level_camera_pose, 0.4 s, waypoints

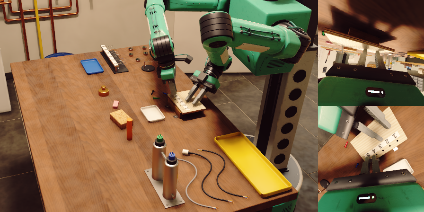R 89 842 1453, 26 96 9, -7 11 -99, 9. L 160 860 1408, -56 58 -59, 72 0 -69, 26. Camera 1713, 2 53 85, 100 -4 0
R522710613526596509493511401009 L540715602444558441572500431026

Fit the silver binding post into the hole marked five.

R522711615525597496493498400004 L540716602445558441573499431026
